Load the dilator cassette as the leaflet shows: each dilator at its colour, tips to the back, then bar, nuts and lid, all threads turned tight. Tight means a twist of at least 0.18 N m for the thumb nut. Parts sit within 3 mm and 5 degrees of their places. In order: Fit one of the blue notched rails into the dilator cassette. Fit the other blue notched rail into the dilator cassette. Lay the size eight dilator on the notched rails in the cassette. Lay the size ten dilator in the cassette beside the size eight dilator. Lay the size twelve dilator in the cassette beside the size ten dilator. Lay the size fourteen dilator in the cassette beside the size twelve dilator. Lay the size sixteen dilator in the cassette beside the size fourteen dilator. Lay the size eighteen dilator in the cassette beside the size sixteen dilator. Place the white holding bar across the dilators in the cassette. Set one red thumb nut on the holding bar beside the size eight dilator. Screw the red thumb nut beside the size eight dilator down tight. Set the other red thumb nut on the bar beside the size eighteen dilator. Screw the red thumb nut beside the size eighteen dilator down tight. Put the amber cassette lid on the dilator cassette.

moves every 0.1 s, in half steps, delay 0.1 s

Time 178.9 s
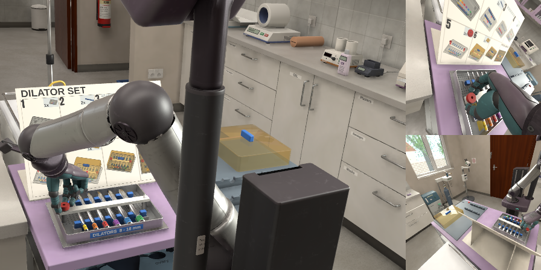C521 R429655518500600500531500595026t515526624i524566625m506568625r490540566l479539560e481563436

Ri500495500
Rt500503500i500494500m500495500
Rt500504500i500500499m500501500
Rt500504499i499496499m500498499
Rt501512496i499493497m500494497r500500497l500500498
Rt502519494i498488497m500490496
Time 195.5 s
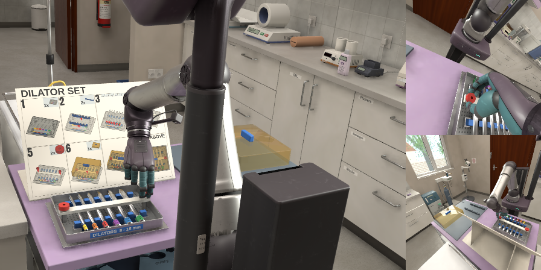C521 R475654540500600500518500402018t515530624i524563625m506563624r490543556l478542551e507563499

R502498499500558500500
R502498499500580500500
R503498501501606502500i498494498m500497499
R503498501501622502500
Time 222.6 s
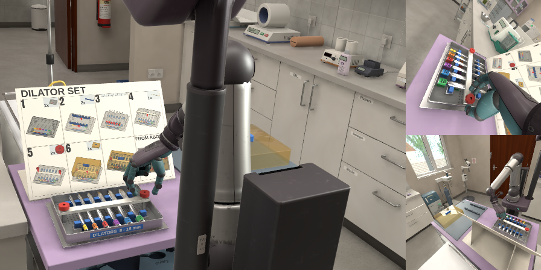C521 R475653540500600501402500479035t515522625i524572626m506571626r490540566l479539560e514553477

R500502500499362498500
R500502500499362498500
R499502498499368498500e457534552
R499502498499380498500
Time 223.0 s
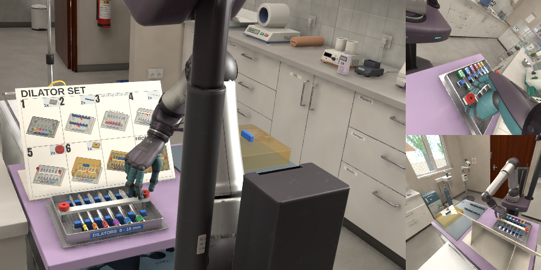C521 R475653540500600500457500410035t515522624i524572626m506571626r490540566l479539560e506561495

R501502497499402498500
R501502497500428500500
R503502498500454500500
hold
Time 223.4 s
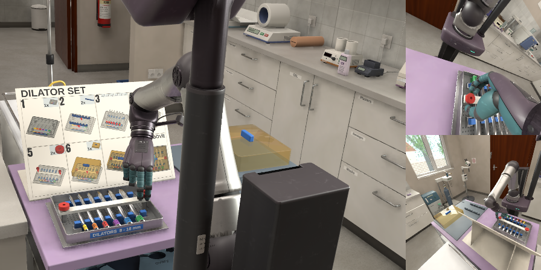C521 R475654540500600500512500401035t515522624i524572626m506571626r490540566l479539560e502563497

hold
hold
Rt500502500i500498500m500498500
Rt500505500i500494500m500494500
Rt500505500i500494500
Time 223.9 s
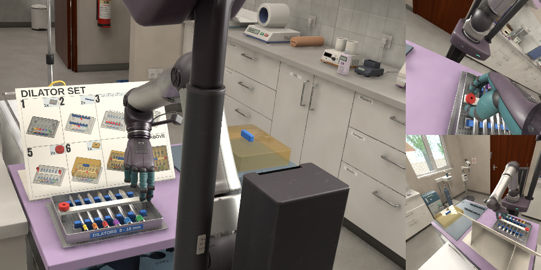C521 R475654540500600500518500402033t515523624i524571626m506570626r490540566l479539560e502563497

Rt500505500i500494500m500494500
Rt500505500i500494500m500494500
R502498499t500500499i500494500m500494500
Rt500499500i500493500m500499500
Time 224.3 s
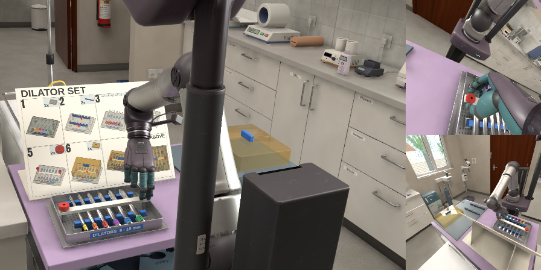C521 R475654540500600500518500402021t515527625i524564626m506563626r490540566l479539560e502563497

Rt500505499i499497499m500498499r500500499
Rt501511498i499497498m500496498r500501498l500501498
Rt501515496i498495497m500494497r500500497l501500497
Rt501510498i499496498m500496498r500500497l501501497
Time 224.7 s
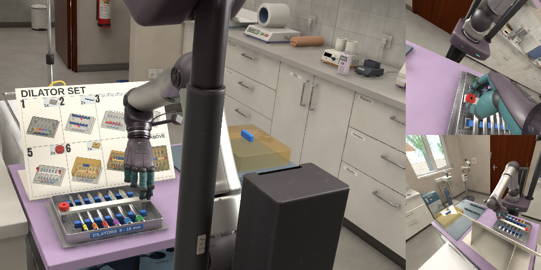C521 R475654540500600500518500402019t515528624i524563626m506562626r490540565l479539558e502563497

R502498499500508500500i499495499r500500497l501501497
R502498499500522500500r500500497
R502498499500546500500r500500497l500500498
R503498501500572500500m500495498r500500497l500500498
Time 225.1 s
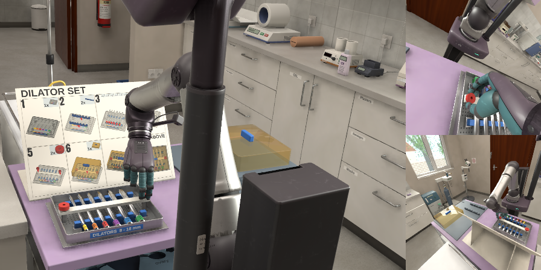C521 R475654540500600500507500400019t515529624i524563626m506563626r490540561l479540555e503563497

R503498501500596500500t501508498l500500498
R503498501501616502500r500501497l500501498e528476465
R504498499501628502500l500501498
R504498499501634502500
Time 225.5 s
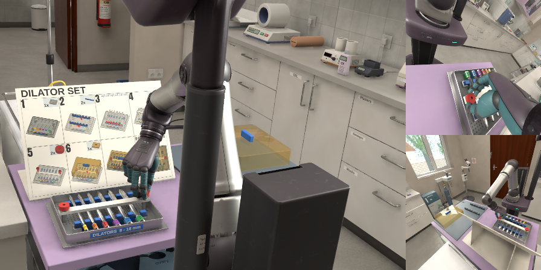C521 R475654540500600500447500415019t514529624i524563626m507563626r491541558l479541552e507560492

R504498499501636502500t502510498i499494498m499494498r499501499l500501499
R506498498501636502500t503511497i499493498m499493497
R505498497501636502500r499501499
R505498497501636502500r500501499
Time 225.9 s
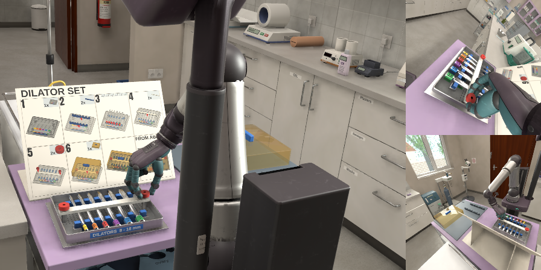C521 R475654540500600500402500480018t514529624i524563626m506563626r490542557l478542551e514553478

R503498498500630500500
R500496500500622500500
R498496501502606499500
R497496499502590499500
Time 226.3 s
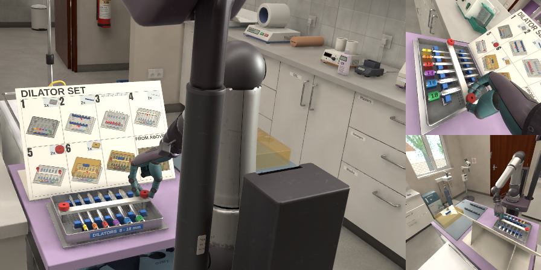C521 R475654541500600499414501551019t515529624i524563626m506562625r490542556l478542551e520550462

R496494501503572501500
R496494501503560501500t502509498i498494498m500495498r500501499
R496494501503550501500t502512497
R498496501503546501500
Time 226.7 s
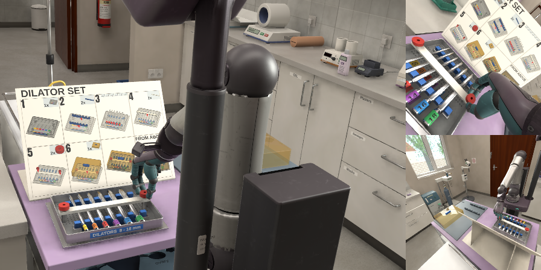C521 R475654541500600500441500581019t514528624i524562626m506562625r490543556l478542551e523550456

R501496502501544502500t503513497
R502496503500544500500
R502496503500544500500
R502496503502548499500
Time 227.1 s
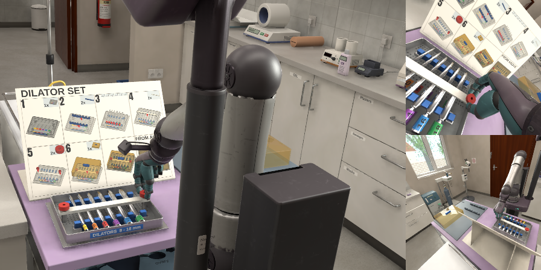C521 R475654541500600499463500593019t514528624i523562625m506562625r490543556l478542551e524550455

R502496503502554499500
R501496502502564499500
R503494501502578499500
R502496499502594499500
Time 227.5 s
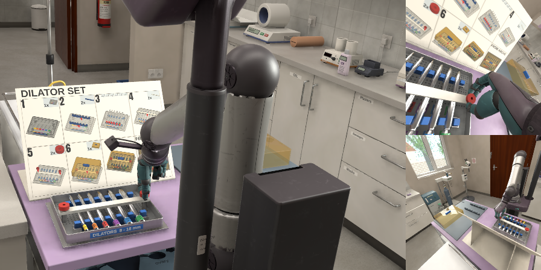C521 R475654541499600500492500600019t514528624i523562625m506562625r490543556l478542551e523550456

R501498494502612499500
R501498494502626499500
R500498493499634498500
R499498496499636498500t504510497i499492497
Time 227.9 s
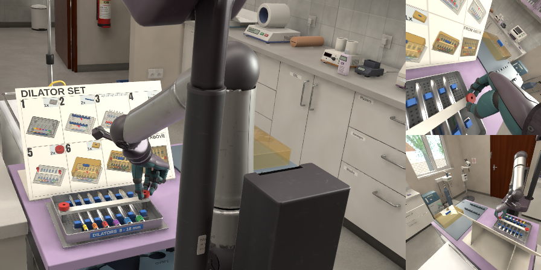C521 R475654540499600501563500578019t514530624i524563626m506563625r490543556l478542551e512551466

R499498496499636498500
R499498498499636498500
R499498498497636499500
R500498500497634499500
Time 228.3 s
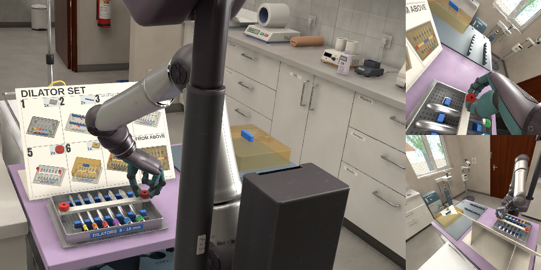C521 R475654540500600501598500519019t515530624i524563625m506563625r490543556l478542551e501555476

R503498501497622499500
R503498501498606501500
R503498501498582501500
R502498499498558501500
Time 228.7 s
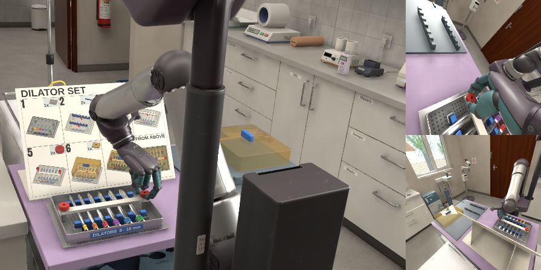C521 R475654540500600501584501446019t515530624i524563625m506563625r490543556l478542551e492562487

R502498499498532501500
hold
Rt501509498i499493498
Rt501507499i499494499m500496499
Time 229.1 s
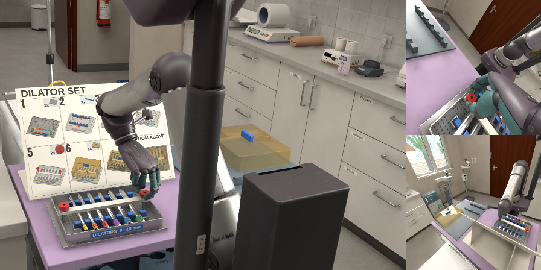C521 R475654540500600501576501435019t515529624i524563625m506563625r490543556l478542551e492563489

hold
R503498501498496501500t501505499i499496499m500497499
R502498499500482500500t500501499i500499499m500499499
R502496499500462500500t500499500i500501500m500501500
R502496499500436500500t500497500i500504500m500504500
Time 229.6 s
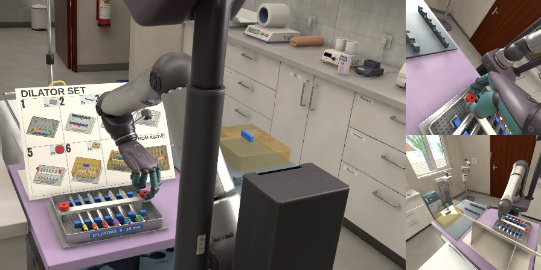C521 R475654540500600501581500442021t515528624i524564626m506564625r490543556l478542551e492562488

R502494499500412500500t500494500i500507500m500508500r500499501l500500501
R502494499500390500500t500493500i499507500m500508500r500498504l501498503
R501496497502374499500t500496500i499504500m500505500l500499503
R501496494501366497500t500499500r500499507l501498505
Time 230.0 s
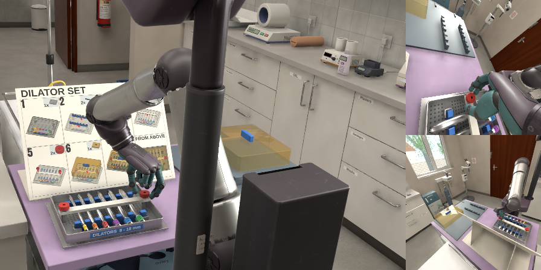C521 R475654540499600500600501497035t515522624i524571626m506572626r490541559l478541553e497558480

R501496494501362497500r500499505l500499503
R502496496502362499500r500500504
R502498496500362500500r500500502l500500502
R503496498500362500500r500500502
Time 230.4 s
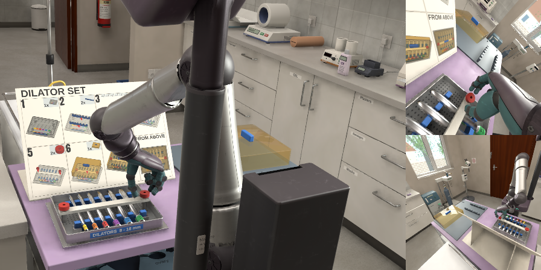C521 R475653540500600500577500564035t515522624i523571626m506572626r490541564l478539557e506553471

R504496499500368500500
R507494503502382499500l500500501
R506494506501398502500r500500501
R504494507501414502500l501500501
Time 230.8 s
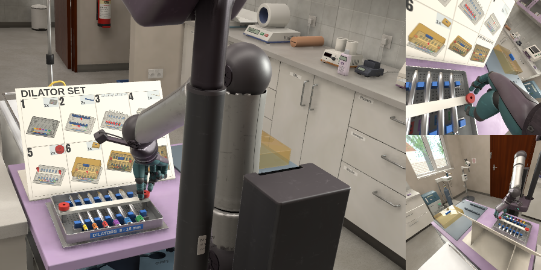C521 R475653540501600500512500599035t515522624i523571626m506572626r490540565l478540558e520550459

R503496508501428502500
R503496508501440502500
R503498505500448500500
R504500502500452500500
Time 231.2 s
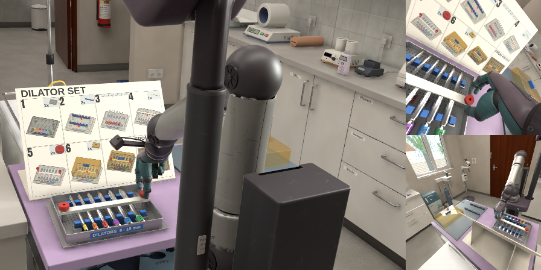C521 R475653541500600500470500595035t515522624i523571626m506572626r490540566l479540559e524550454

R500500500502452499500
R496500498502452499500
R495498496500450500500
R497498495500444500500
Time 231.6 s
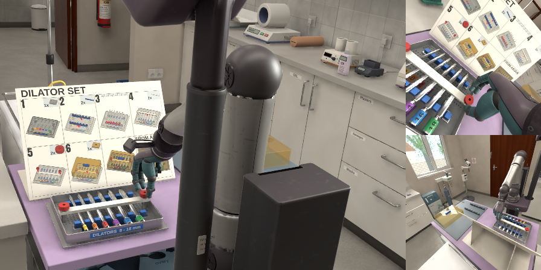C521 R475653541501600500441501581035t515522624i523571626m506572626r490540566l479540559e523550455

R499498498500438500500
R502498499501422502500
R503500498501406502500
R506502498501388502500
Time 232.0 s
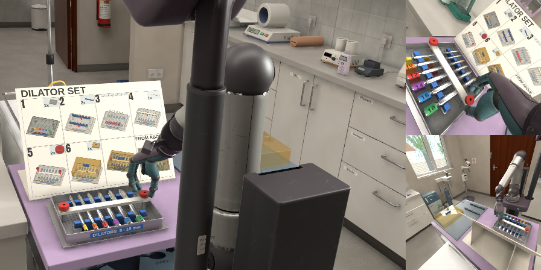C521 R475653541501600500413501549035t515522624i523571626m506572626r490540566l479540559e520550461

R507504496501374502500
R508504497500366500500
R506504498498362501500
R504502499497362499500
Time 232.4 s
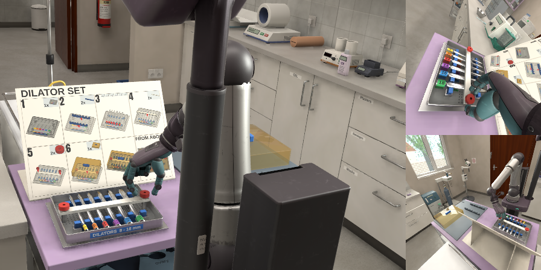C521 R475653540500600501403500476035t515522624i523571626m506572626r490540566l479540559e513553478

R503502501499360498500
R502502499499360498500e457540581
R500502500499362498500
R499502498499372498500
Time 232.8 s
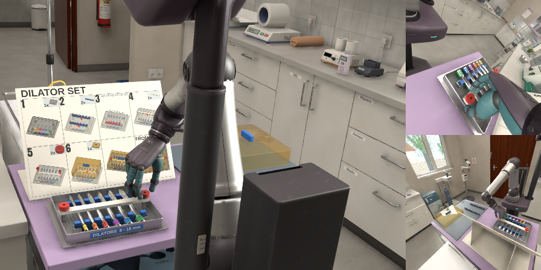C521 R475654540500600501452500412035t515522624i523571626m506572626r490540566l479540559e506560492

R499502498499384498500
R501502497499408498500
R501502497499432498500
R502502499500460500500
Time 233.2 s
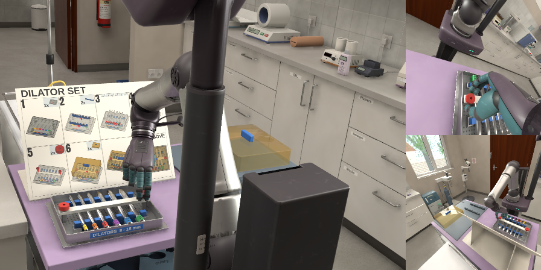C521 R475654540500600500510500400035t515522624i523571626m506572626r490540566l479540559e501563497

R502500499500480500500
hold
hold
hold
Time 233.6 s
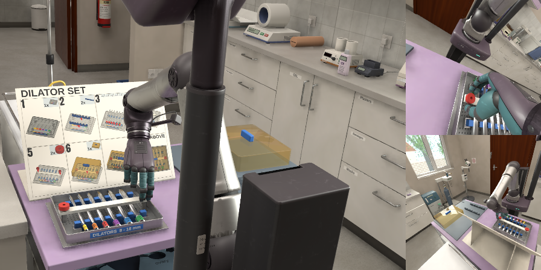C521 R475654540500600500519500402035t515522624i523571626m506572626r490540566l479540559e501564497

Rt500505500i500494500m500494500
hold
Rt500505500i500494500m500494500
Rt500504500i500494500m500494500
Rt500504500i500494500m500494500
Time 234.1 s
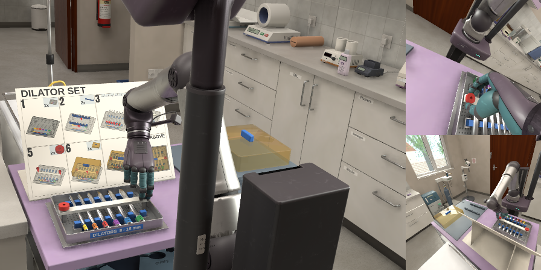C521 R475654540500600500518500402023t515527624i523565626m506565626r490540566l479540559e501564497

Rt500499500i500498500m500494500
Rt500502499i500496499m500498499
Rt501511497i499493497m500496497r500500498l500500499
Rt501519495i499490497m500493496r500500497l500500497
Rt501516496
R502498499502506499500r500500497
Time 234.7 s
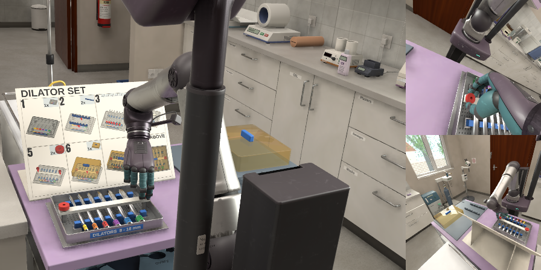C521 R475654540500600500518500402018t515529624i524562626m506562625r490540564l479540557e501564497

R503498498502518499500r500500497l501500498e497498495
R504500499500536500500l501501498
R503498501501560502500r500500497l500501498
R503498501501584502500r500500497l500500498
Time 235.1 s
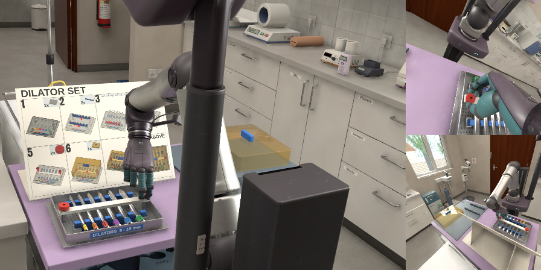C521 R475654540501600500509500400018t514529624i525562626m506562625r490540561l479540555e501563496

R503498501501606502500t503515495l500500498
R504498499501620502500t504517495i498490497m499492497r500501497l500501498
R504498499499630503500t504519494i497489496m499491496l500501498
R506498498501632502500t504521493i497488496m500490496e533466430
